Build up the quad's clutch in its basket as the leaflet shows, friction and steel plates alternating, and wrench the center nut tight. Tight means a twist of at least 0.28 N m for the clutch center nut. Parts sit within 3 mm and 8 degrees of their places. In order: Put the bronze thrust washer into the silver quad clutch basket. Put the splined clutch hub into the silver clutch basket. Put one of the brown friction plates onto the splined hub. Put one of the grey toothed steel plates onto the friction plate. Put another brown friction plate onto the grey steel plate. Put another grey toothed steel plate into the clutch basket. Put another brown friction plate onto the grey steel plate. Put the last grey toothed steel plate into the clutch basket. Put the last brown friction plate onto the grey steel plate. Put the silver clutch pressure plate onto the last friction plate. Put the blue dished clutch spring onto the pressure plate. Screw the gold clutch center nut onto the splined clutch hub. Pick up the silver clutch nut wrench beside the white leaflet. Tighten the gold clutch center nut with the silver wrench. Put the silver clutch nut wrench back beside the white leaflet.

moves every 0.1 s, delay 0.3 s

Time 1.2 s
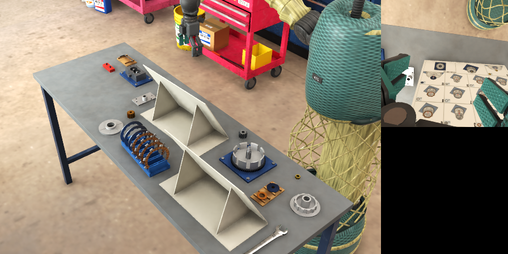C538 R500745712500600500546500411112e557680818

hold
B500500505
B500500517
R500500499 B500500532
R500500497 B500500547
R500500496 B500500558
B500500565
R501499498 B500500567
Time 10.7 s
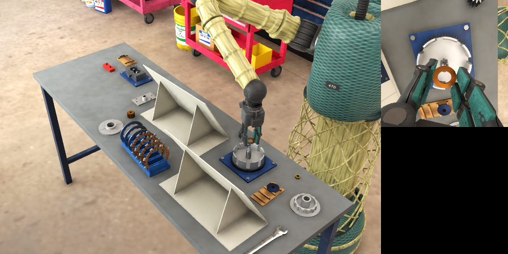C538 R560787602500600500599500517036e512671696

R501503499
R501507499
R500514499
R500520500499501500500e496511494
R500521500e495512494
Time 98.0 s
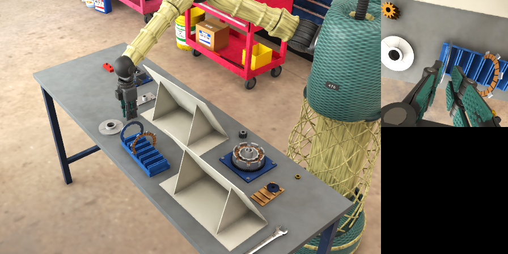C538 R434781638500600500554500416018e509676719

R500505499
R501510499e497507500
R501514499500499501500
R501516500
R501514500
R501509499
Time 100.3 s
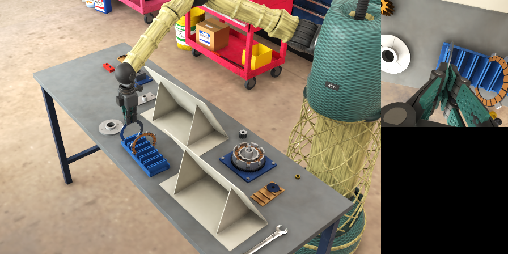C538 R434787638500600500555500417001e508679718

R519455491503500502500
R530456484506500504500e517467492
R540459477511501507500e522460478
R547465473514501508500e527456463
R552473468516502509500e530457451
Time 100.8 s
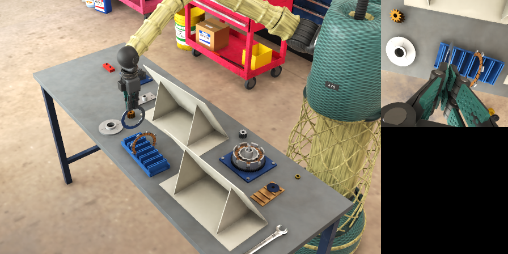C538 R439766635497600502555503416001e513668721

R555482466516503510500e532463443
R555492466516503510500e534470437
R555500468516504509500e535478433
R555506468516504509500e535485430
R557511469516503509500e536492429
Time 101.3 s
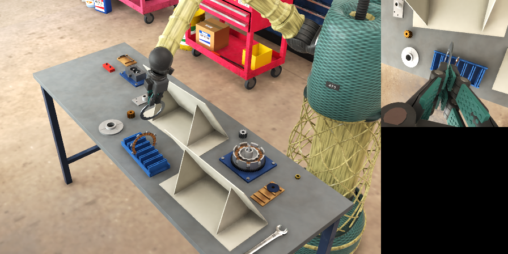C538 R468751617480593532547538420001e531643693

R558515472516503509500e536500430
R557518476516504509500e536507432
R556520479516504508500e536512434
R557522481517504508500e537518436
R558523483517504508500e537523439
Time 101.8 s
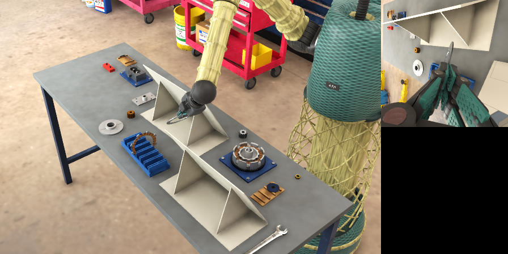C538 R499757601468574559533567434001e551640655

R558524485516503508500e537527442
R558525488516503507500e536530446
R558526490516504507500e536535449
R557526491516503507500e535537454
R555526493515502506500e533536461
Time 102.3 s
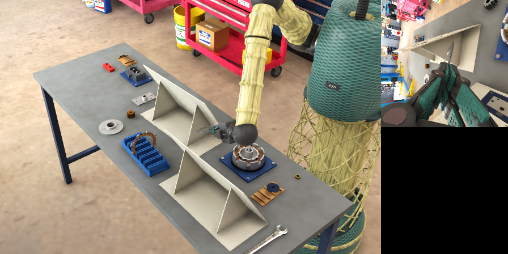C538 R530770592463547580518588457001e571653622

R549524496511502504500e528531469
R543523498506501502500e523525477
R533523499503500501500e515520484
R524523500e507518489
R512523500e491519494
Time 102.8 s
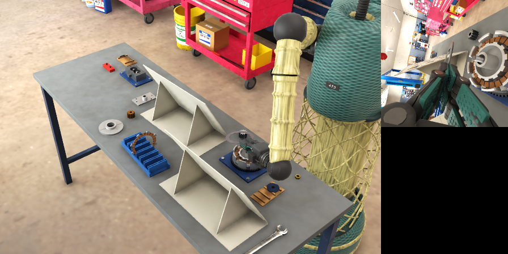C538 R559784588463523590508597478001e588670602

R503521500e479520498
R499516501e483516499
R499510501e493509499
R501504500
hold
